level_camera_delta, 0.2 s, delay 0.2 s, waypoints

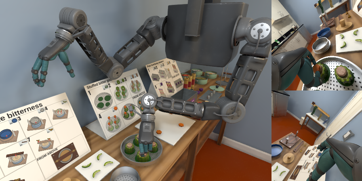R -278 203 574, 0 100 0, -63 0 -77, 96, tips 15 -12 123, 21 106 124, 4 106 125, -13 107 122. L 33 546 580, -1 100 -2, 9 3 100, 14, tips 17 -27 107, 17 -66 109, 6 -45 65, -10 -42 58. Camera 1427, 0 40 92, 100 0 0

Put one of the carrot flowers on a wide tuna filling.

R500500500t500500500i500500500r500500500 L505482510500500500514t499509500i499490499m500501506r500501505
